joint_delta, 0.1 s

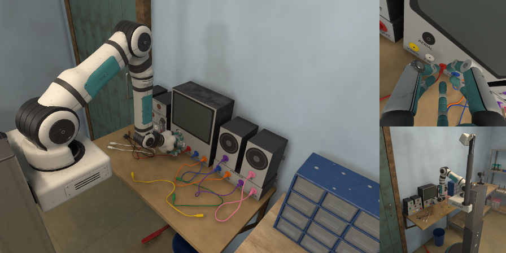R joints -9 56 125 9 -58 108, 613 54 101, 84 0 -55, -16 -95 -25, 31, tips 0 -24 146, 25 -8 146, 14 19 145, -14 19 146, -23 -8 145. Torso joints 894. Base. Camera -96 -623 853, 63 55 -55, 69 -72 7

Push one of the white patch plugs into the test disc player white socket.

R500501500500499500505t500498501i500500501m501501501r498502501l499500501 B500500500
